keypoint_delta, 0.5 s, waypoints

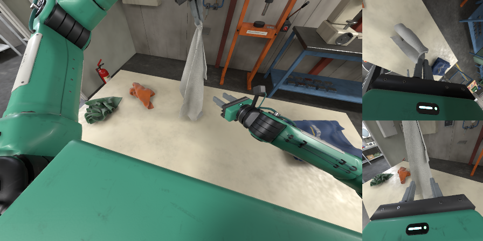R 166 361 373, -42 27 87, 90 0 43, 40. L 63 142 541, 37 92 14, 87 -40 28, 4. Base. Head 17 54. Camera 1491, 0 82 58, 100 0 0

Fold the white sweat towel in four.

R482502503499489502499488502 L501507500502499501495502496 B500500500
